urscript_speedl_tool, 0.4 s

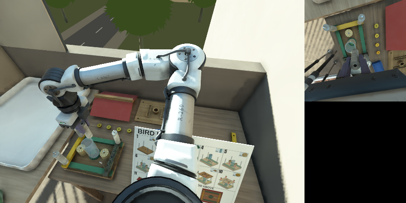R -269 475 307, 0 100 -1, 19 1 98, 24. Base. Camera 718, 0 73 68, 100 0 0

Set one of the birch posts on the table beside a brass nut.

speedl(in_tool([0.164, 0.166, 0.051, 0.01, 0.00, 0.00]), a=5)
rq_move(217)
set_base([0.000, 0.000, 0.000])
